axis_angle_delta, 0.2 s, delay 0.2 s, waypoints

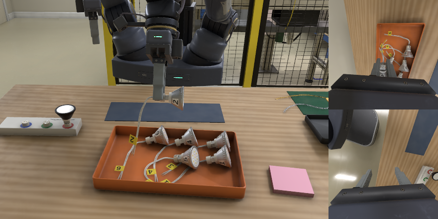R 421 -169 173, 0 0 -100, 90 43 0, 67. L 755 100 159, 50 5 -87, -86 -7 -50, 16. Camera 1336 219 450, -86 -16 -48, -18 98 0

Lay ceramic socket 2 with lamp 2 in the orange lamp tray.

right position: 0.0 0.0 0.0; rotation: 0.36 -0.88 0.30 0.1
left position: 0.9 -1.5 -6.5; rotation: 0.77 0.58 0.26 0.1; gripper: 0.0
